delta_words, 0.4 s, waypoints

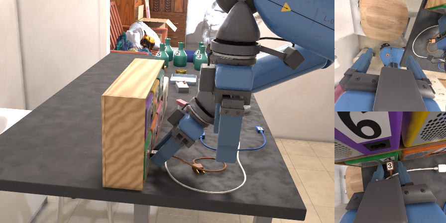R 3 368 726, -61 79 6, 9 0 100, 40. L 101 225 507, 0 100 0, 9 0 100, 94. Camera 1206, 2 34 94, 100 -5 0

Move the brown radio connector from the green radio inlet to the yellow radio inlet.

R right 0 tipright 1 close 40 L right 0
